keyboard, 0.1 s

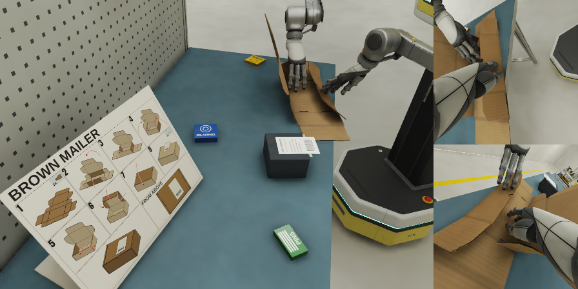R 321 669 1258, -3 99 14, 4 14 -99, 36, tips 26 88 116, 34 136 121, 1 145 128, -22 136 123. L 469 636 1006, 1 93 -38, 43 -34 -83, 40, tips 30 -105 101, 29 -155 105, 7 -167 108, -17 -160 97. Base. Camera 1540, 0 63 77, 100 0 0

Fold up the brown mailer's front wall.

R> x15 L> x1 ring 0 0 1
